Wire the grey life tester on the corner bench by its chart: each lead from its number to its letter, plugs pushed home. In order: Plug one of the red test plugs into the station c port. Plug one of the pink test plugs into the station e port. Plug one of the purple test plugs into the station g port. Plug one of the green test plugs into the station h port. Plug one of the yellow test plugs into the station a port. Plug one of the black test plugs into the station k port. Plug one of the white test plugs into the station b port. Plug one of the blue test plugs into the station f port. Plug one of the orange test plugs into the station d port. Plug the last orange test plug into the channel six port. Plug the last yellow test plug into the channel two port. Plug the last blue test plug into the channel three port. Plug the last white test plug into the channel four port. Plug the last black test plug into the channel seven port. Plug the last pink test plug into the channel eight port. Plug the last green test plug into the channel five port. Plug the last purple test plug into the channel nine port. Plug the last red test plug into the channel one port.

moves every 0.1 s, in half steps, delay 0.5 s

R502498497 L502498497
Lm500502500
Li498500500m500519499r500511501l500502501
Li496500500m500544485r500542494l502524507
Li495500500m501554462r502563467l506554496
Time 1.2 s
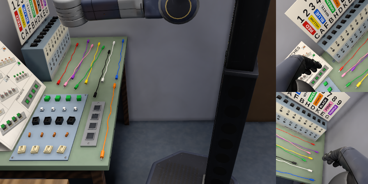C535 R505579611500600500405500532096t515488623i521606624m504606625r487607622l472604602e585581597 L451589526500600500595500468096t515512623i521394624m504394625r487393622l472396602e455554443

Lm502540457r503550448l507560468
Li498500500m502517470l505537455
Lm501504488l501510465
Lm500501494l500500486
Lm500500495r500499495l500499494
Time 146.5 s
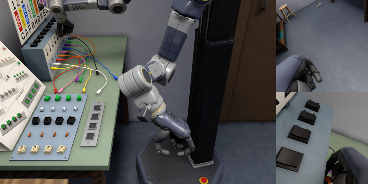C535 R392651612477597492524514596000t513538604i519557607m506545563r489543556l478542551e475600597 L521639377491597478401493508010t518471606i518435607m506457574r490460566l478461559e519619459

R522474501500496500500t501495501i499505500m500499503r500499502l500499501
R532466500500492500500t503496501i499505500m500499506r500498506l501498505
R543466497500486500500t503498501m500498507r500499504l501499504
R553470489503472499500t503499500m500500506l501498504e553528521
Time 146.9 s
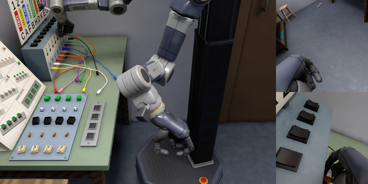C535 R393650612476597492524514596002t513535605i519559608m506545563r489543556l478542551e477601598 L520639377492597478401493508010t518471606i518435607m506457574r490460566l478461559e519619459

R559480474503460499500t502499500m500500505r500499505l501499504e565534516
R551502446503454499500e565538498
R537522422504448500500r500499504l500501503e560538484
R531532409503444502500r500500502l500500501e557534477
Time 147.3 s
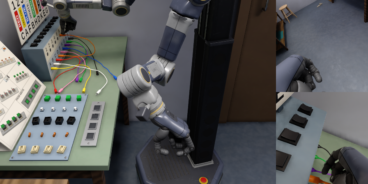C535 R399644612477597491519514597009t515530606i518565607m506544569r490541560l478540554e483605600 L521639377491597478401493508010t518471606i518435607m506457574r490460566l478461559e519619459

R530536407503444502500l500500501e559532474
R531536405503444502500e558528471
R530536407502444504500e557526468
R532536408502444504500e558524464
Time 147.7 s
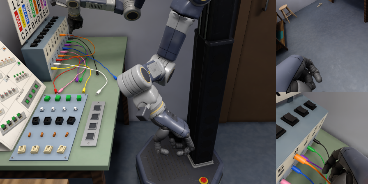C535 R410644601481597486485511598010t517529606i518565607m506543574r490540565l478539559e497613600 L521639377491597478401493508010t518471606i518435607m506457574r490460566l478461559e519619459

R532536408502444504500e557522461
R530536407502444504500e554518457
R530536407502444504500m500500501e553514452
R531536409501446505500e550510448
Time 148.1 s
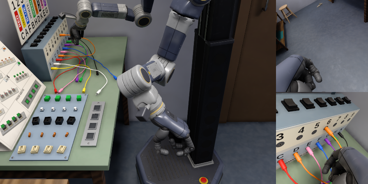C535 R415651583486597482450508586010t517529606i518565607m506543574r490540566l478539559e507618596 L521639377491597478401493508010t518471606i518435607m506457574r490460566l478461559e519619459

R528532410501448505500e530502485
R525530415500452504500e500494532
R527532424499456502500
R526530430499462502500
